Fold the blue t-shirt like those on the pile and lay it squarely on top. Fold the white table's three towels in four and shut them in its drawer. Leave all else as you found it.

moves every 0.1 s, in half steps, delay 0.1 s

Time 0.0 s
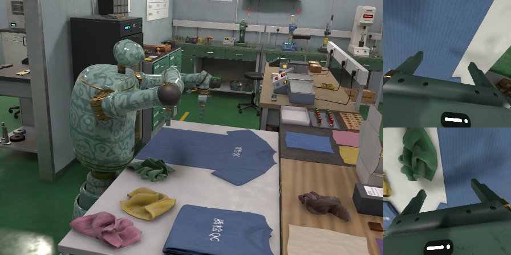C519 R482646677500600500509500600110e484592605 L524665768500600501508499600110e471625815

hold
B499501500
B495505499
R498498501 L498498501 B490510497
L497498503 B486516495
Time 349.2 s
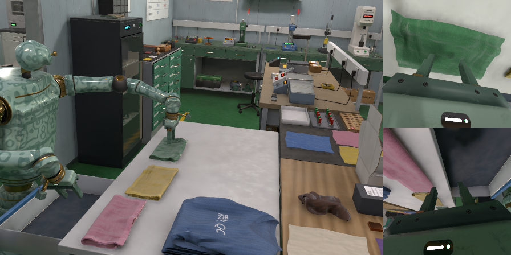C519 R402677549525585546404518520050e318623512 L483685714500600499479499402059e414614728

L498520501
L498526501
L498524501
L497524503
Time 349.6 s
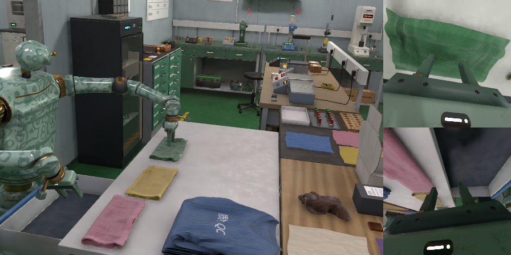C519 R402677549525585546404518520050e318623512 L483689714500600499479499402059e414616727

L497524503
L498514501
hold
hold
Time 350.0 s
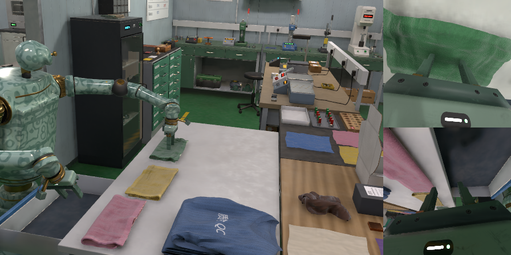C519 R402677549525585546404518520050e318623512 L483693715500600499479499402059e414619727

hold
L498504501
L498508501
L500508500
L500506500
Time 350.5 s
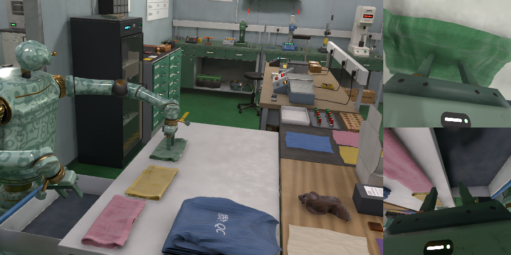C519 R402677549525585546404518520050e318623512 L483694715500600499479499402059e414620727

hold
L498502501
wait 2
L500502500
L500504500
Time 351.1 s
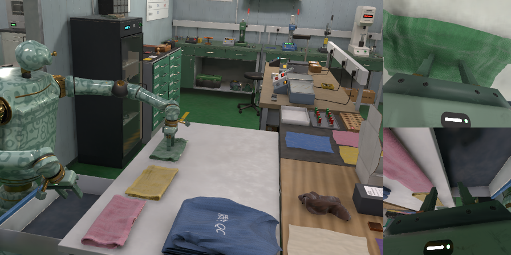C519 R402677549525585546404518520050e318623512 L483695715500600499479499402059e414620726

hold
hold
L498504501
L498506501
L498506501
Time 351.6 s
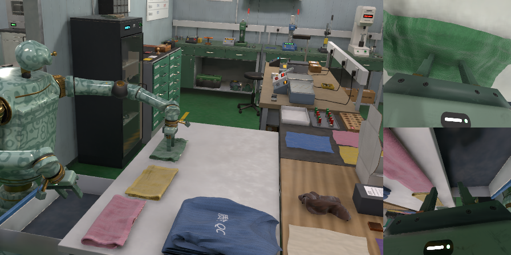C519 R402677549525585546404518520050e318623512 L483696715500600500479500402059e414621726

hold
hold
L498504501501500502494
hold
hold
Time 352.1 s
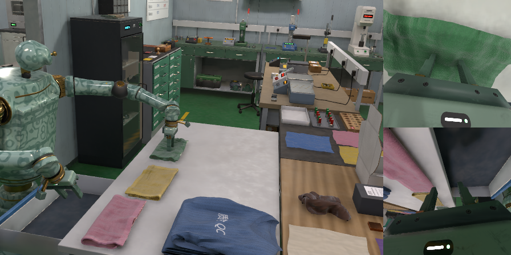C519 R402677549525585546404518520050e318623512 L483696715500600500479500402054e414621725

hold
L499504498500500500495
hold
hold
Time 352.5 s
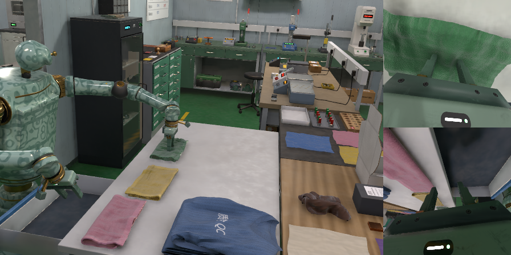C519 R402677549525585546404518520050e318623512 L483696715500600500479500402049e414621725

hold
L498504501500500500495
hold
hold
hold
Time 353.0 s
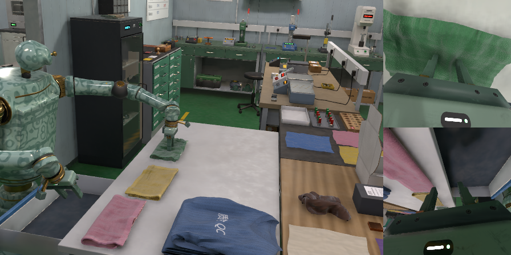C519 R402677549525585546404518520050e318623512 L483696715500600500479500402044e414621725

L498504501500500500495
hold
hold
hold
L498504501498500501495
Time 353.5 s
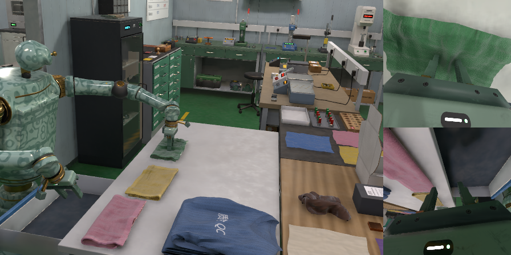C519 R402677549525585546404518520050e318623512 L483696715500600500479500402039e414621726

hold
L500504500500500500500
hold
L497504500500500500495
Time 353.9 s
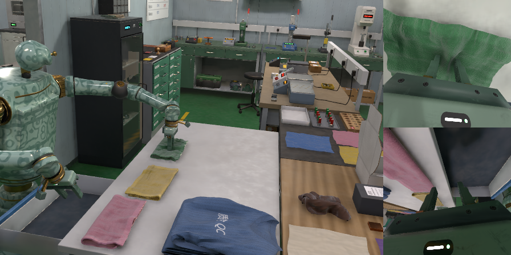C519 R402677549525585546404518520050e318623512 L483696715500600500479500402035e414621725

hold
L498504501
hold
L498504501500500500494
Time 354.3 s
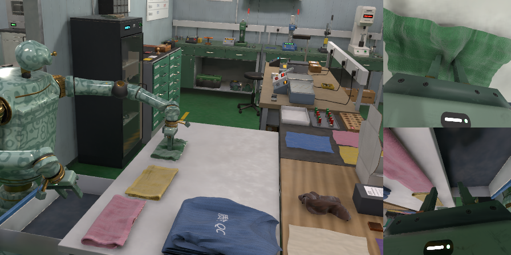C519 R402677549525585546404518520050e318623512 L483696715500600500479500402030e414621726

hold
hold
hold
L498504501500500500495
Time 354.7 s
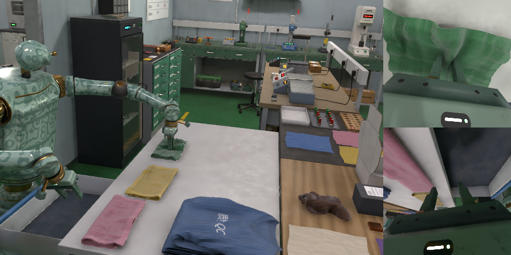C519 R402677549525585546404518520050e318623512 L483696715500600500479500402024e414621726

hold
hold
hold
L498504501501500502494
hold
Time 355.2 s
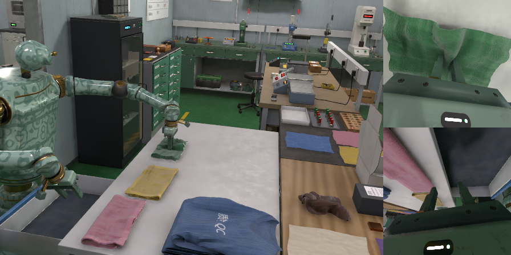C519 R402677549525585546404518520050e318623512 L483696715500600500479500402020e414621726

hold
hold
L498504501500500500493
L500504500500500500493
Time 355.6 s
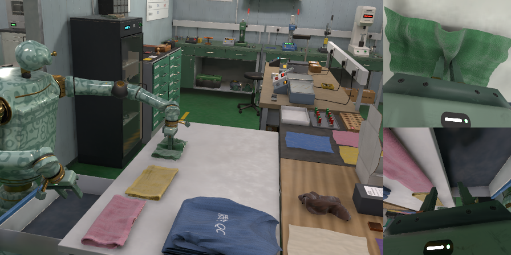C519 R402677549525585546404518520050e318623512 L483696715500600500479500402015e414621725

L498504501500500500495
L498504501500500500495
hold
hold
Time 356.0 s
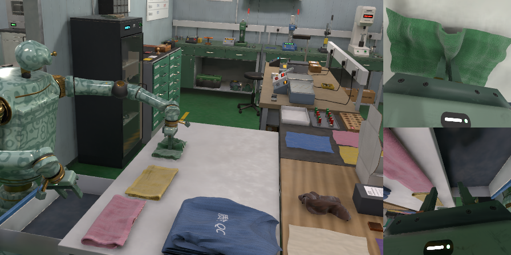C519 R402677549525585546404518520050e318623512 L483696715500600500479500402008e414621726

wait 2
L498496501
L498488501
L498474501
L500460500
L499450498
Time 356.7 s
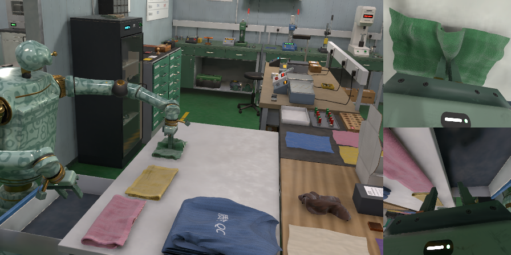C519 R402677549525585546404518520050e318623512 L483693715500600500479500402008e414619727

L499446498
L498444501
L498444501
L496444498
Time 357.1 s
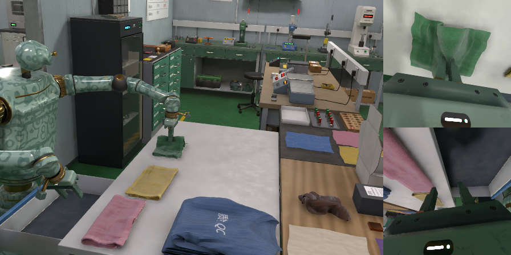C519 R402677549525585546404518520050e318623512 L483683715500600500479500402008e413612729

L492444494
L487446490
L484446490
L482448491
